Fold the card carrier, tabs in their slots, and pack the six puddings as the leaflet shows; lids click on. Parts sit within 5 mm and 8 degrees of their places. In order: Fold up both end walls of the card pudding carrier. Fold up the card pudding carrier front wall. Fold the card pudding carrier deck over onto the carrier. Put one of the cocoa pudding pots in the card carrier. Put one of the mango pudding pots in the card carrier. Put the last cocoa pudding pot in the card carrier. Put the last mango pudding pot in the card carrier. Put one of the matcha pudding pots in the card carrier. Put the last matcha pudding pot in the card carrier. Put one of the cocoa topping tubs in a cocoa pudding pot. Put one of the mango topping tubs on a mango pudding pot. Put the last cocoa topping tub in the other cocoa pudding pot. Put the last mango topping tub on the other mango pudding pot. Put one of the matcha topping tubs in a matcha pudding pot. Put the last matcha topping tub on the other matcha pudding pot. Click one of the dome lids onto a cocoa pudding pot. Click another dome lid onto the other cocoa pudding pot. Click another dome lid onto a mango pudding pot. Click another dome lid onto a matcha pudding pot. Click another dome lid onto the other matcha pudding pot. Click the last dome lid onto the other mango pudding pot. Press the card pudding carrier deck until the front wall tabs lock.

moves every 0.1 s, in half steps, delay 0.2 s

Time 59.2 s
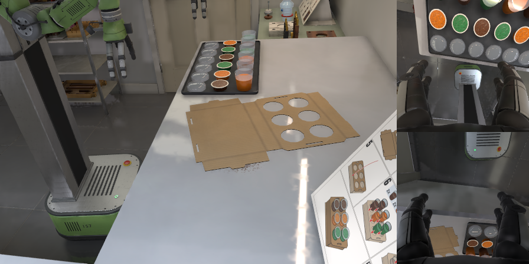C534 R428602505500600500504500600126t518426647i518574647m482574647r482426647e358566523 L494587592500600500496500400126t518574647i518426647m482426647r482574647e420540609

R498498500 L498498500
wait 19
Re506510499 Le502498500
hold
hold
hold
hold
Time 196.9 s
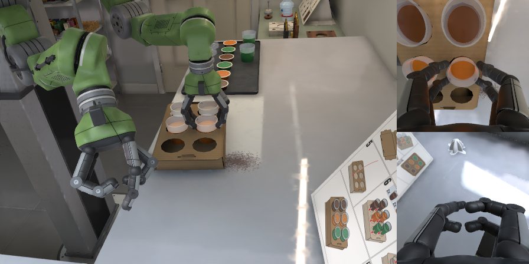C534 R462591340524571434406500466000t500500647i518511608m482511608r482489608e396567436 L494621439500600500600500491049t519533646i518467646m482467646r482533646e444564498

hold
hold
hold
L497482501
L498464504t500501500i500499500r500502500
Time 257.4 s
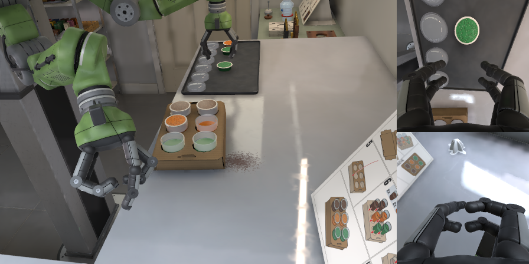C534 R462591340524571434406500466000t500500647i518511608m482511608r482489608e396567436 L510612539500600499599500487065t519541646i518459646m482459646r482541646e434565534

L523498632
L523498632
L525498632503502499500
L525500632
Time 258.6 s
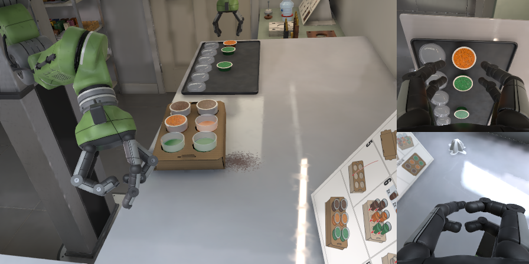C534 R462591340524571433406500466000t500500647i518511608m482511608r482489608e396567436 L523618613499600498599500484065t519541646i518459646m482459646r482541646e461550567

hold
hold
L498498499
hold
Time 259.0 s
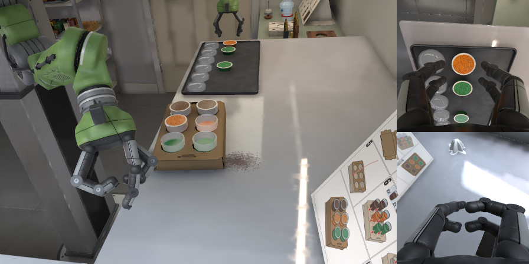C534 R462591340524571433406500466000t500500647i518511608m482511608r482489608e396567436 L524619615500600499599500484065t519541646i518459646m482459646r482541646e462549569

L498506499
L501520498
L501534498
L499542497
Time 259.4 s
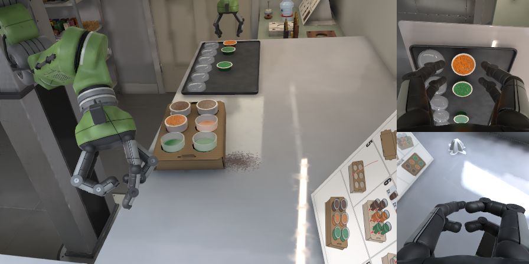C534 R462591340524571433406500466000t500500647i518511608m482511608r482489608e396567436 L524620615500600499599500484065t519541646i518459646m482459646r482541646e462549569

L498540499
L498534499
L496522498
hold
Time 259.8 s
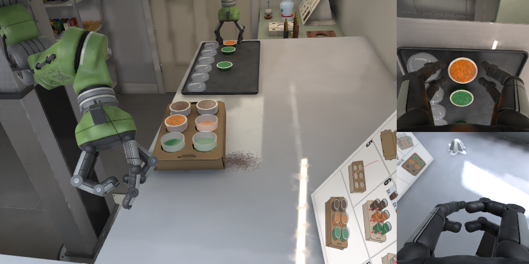C534 R462591340524571433406500466000t500500647i518511608m482511608r482489608e396567436 L524629615500600499599500484065t519541646i518459646m482459646r482541646e463549570

L498500499
hold
Lt500494500i500506500m500506500r500494500
Lt500489500i500511500m500511500r500489500
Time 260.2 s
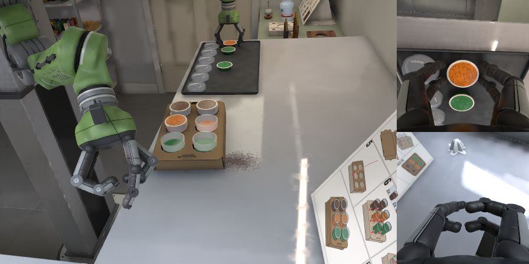C534 R462591340524571433406500466000t500500647i518511608m482511608r482489608e396567436 L524631615500600500599500484065t519541646i518459646m482459646r482541646e464549571

Lt500497500i500505500m500505500r500495500
Lt500499500i500501500m500501500r500499500
L496498498t500497500i500503500m500504500r500497500
Lt500494499i500506499m500507499r500494499
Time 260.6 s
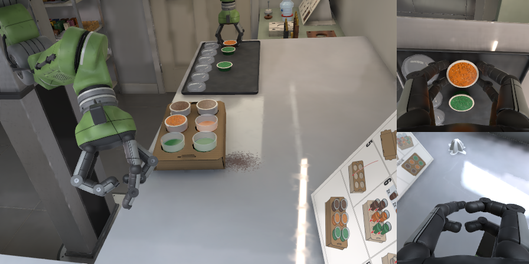C534 R462591340524571433406500466000t500500647i518511608m482511608r482489608e396567436 L524631615500600500599500484050t519533646i518467646m482466647r482533646e464549571

Lt500499500i500501500m500502500r500498500
Lt500499500i500502500m500502500r500498500
Lt500495500i500507500m500507499r500493499
Lt500489498i500515498m500515497r500485497
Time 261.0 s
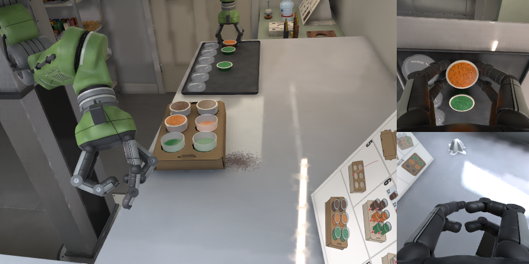C534 R462591340524571433406500466000t500500647i518511608m482511608r482489608e396567436 L524631615500600500599500484046t519531646i518469646m482470646r482531646e464550571

Lt500488497i500516496m500516496r500484496
Lt500494498i500507498m500509498r500492498
Lt500498500i500502499m500505499r500496499
Lt500501500i500499500m500502499r500498500
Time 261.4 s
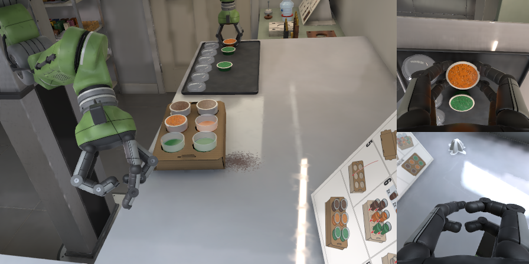C534 R462591340524571433406500466000t500500647i518511608m482511608r482489608e396567436 L524631615500600500599500484034t519526645i518476645m482474646r482526645e464550571

Lt500502500i500498500m500501499r500500501
Li500498501m500500499r500501501
Lt500501500i500497500m500499500r500501500
L497496497t500501501i500498501r500501500
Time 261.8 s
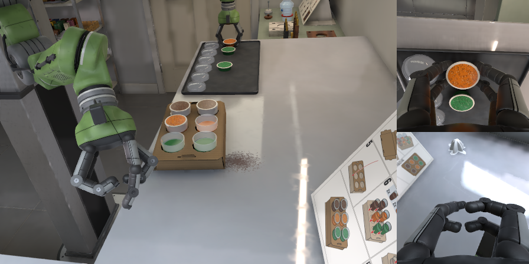C534 R462591340524571433406500466000t500500647i518511608m482511608r482489608e396567436 L524631615500600500599500484038t519528646i518474645m482473646r482527646e464550571

Lt500499501i500500501m500501501r500499500
L497498497t500500501m500500501r500499500
Li500501500r500501500
Lt500498500i500501500m500502500r500499500
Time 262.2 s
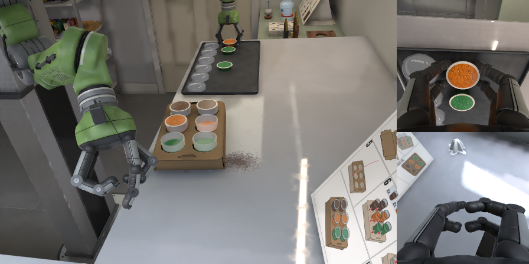C534 R462591340524571433406500466000t500500647i518511608m482511608r482489608e396567436 L524631615500600500599500484041t519528646i518472647m482472646r482528646e463550570

L498494499t499500500i500499500m500500499r500501500
L496478498t500498500i500501500m500502500r500499500
L496460494
L493450468i500501500
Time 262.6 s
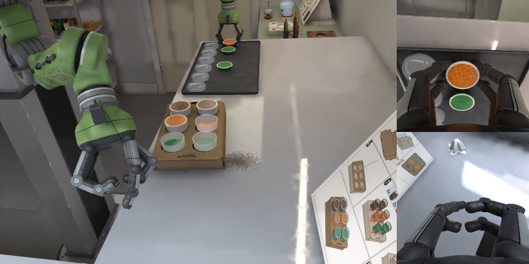C534 R462591340524571433406500466000t500500647i518511608m482511608r482489608e396567436 L524631614500600499599500484040t518528647i518472647m482472646r482528646e463550570

L488450435
L480464400
L477478377
L473490367499498502500
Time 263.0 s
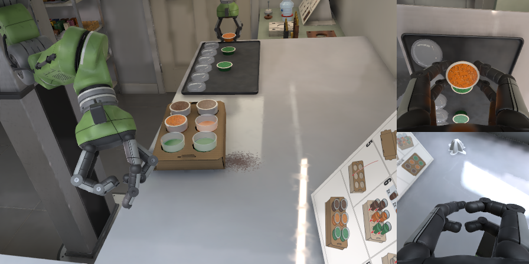C534 R462591340524571433406500466000t500500647i518511608m482511608r482489608e396567436 L523622609501600500599499484038t519527647i518473647m482472647r482527646e459554565

L474490365
L475492368
L475492368
L475492368499498502500
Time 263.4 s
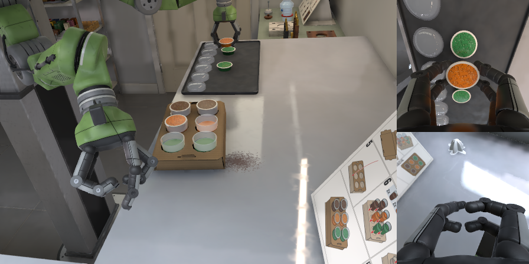C534 R462591340524571433406500466000t500500647i518511608m482511608r482489608e396567436 L518618579501600501599499485038t519527647i518473647m482472647r482527646e448562549

L475490368
L476490366497498503500
L476490366
L475492368497498501500
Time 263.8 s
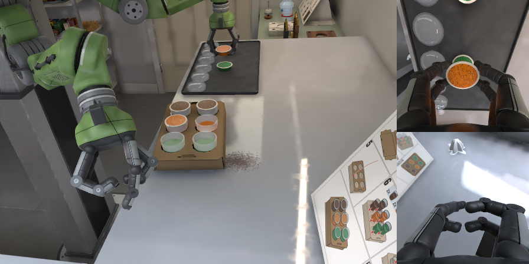C534 R462591340524571433406500466000t500500647i518511608m482511608r482489608e396567436 L513616552501600501599499486038t519527647i518473647m482472647r482527646e438565539

L475492368
L475490368
L475490368497498501500
L475490368
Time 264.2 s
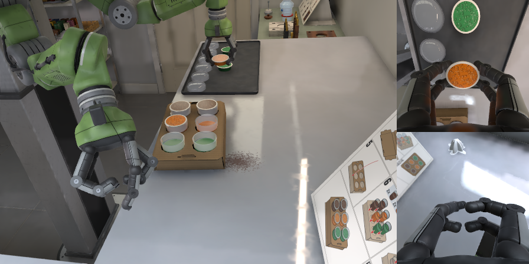C534 R462591340524571433406500466000t500500647i518511608m482511608r482489608e396567436 L509615525501600501599499487038t519527647i518473647m482472647r482527646e433566532

L475492368
L475492368497498501500
L475494368
L474496369
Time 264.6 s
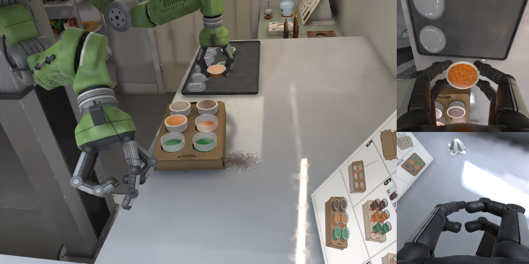C534 R462591340524571433406500466000t500500647i518511608m482511608r482489608e396567436 L504613497501600501599499488038t519527647i518473647m482472647r482527646e433567526

L475496368498498499500
L475498368
L475498368497496501500
L475498372
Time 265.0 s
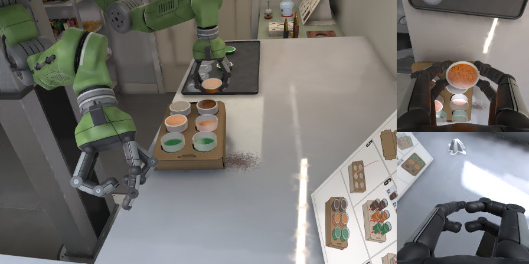C534 R462591340524571433406500466000t500500647i518511608m482511608r482489608e396567436 L499612470501600501599499489038t519527647i518473647m482472647r482527646e437565516

L476498379
L481500408498498499500
L488498440
L493498473
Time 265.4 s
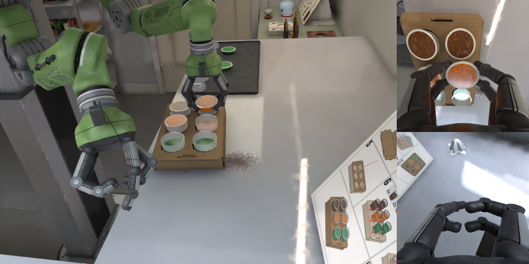C534 R462592339524571433406500466000t500500647i518511608m482511608r482489608e396567436 L495612444500600501600500491038t519527647i518473647m482472647r482527646e443562502

hold
L497498501
hold
L499500502
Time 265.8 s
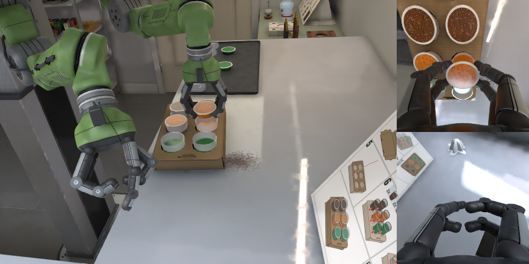C534 R462591340524571434406500466000t500500647i518511608m482511608r482489608e396567436 L494612439500600500600500492038t519527647i518473647m482472647r482527646e444560497

L499510502
L499520502m500501500
L498522504t499500500
L500520504t500501500i500499500m500499500r500501500
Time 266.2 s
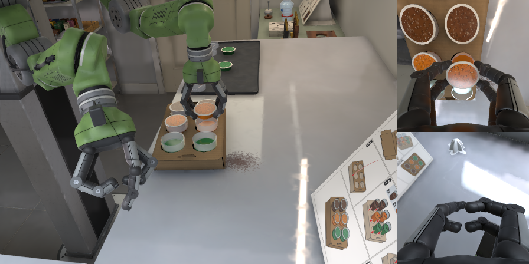C534 R462592339524571434406500466000t500500647i518511608m482511608r482489608e396567436 L494613439500600500600500492038t519527647i518473647m482472647r482527646e444560497

L498512504t500502500i500498500r500502500
L499504502t501500500i500499500r500501500
Lt500501500i500499500m500499500r500501500
L498504504t500504500i500495500m500496500r500504500
